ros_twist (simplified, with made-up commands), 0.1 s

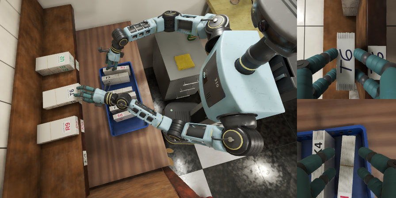R 629 -226 124, 46 18 -87, 21 -97 -9, 35, tips 18 -25 131, 19 26 131, -19 25 131, -19 -26 131. L 718 15 244, 99 -16 3, 3 1 -100, 20, tips 19 17 130, 19 -20 131, -19 -19 131, -19 17 130. Base. Camera 374 262 857, 1 -34 -94, -100 -1 0

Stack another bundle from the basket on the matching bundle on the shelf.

right_twist: {linear: {x: -0.002, y: 0.005, z: -0.022}, angular: {x: 0.00, y: 0.00, z: 0.00}}
right_gripper: {position: 0.035}
right_thumb: {thumb_x: 0.000, thumb_y: 0.000, thumb_z: 0.000}
right_index: {index_x: 0.000, index_y: 0.000, index_z: 0.000}
right_middle: {middle_x: 0.000, middle_y: 0.000, middle_z: 0.000}
right_ring: {ring_x: 0.000, ring_y: 0.000, ring_z: 0.000}
left_twist: {linear: {x: 0.001, y: 0.004, z: -0.034}, angular: {x: 0.00, y: 0.00, z: 0.00}}
left_gripper: {position: 0.005}
left_thumb: {thumb_x: 0.000, thumb_y: 0.000, thumb_z: 0.000}
left_index: {index_x: 0.000, index_y: 0.000, index_z: 0.000}
left_middle: {middle_x: 0.000, middle_y: 0.000, middle_z: 0.000}
left_ring: {ring_x: 0.000, ring_y: 0.000, ring_z: 0.000}
cmd_vel: {linear: {x: 0.000, y: 0.000}, angular: {z: 0.00}}
